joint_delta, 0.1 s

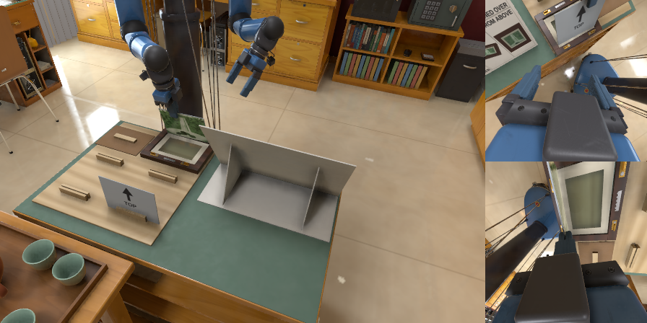R joints -9 4 99 12 -109 -40, 420 -121 146, -15 17 -97, 76 -60 -22, 1. L joints 3 -6 117 35 -103 -70, 415 108 222, 11 -55 -83, -98 -20 0, 94. Torso joints 787. Base. Camera 1388 -208 772, -70 26 -66, 30 95 5

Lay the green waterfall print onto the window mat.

R501495497499506497499 L500500499500500500500 B500500500
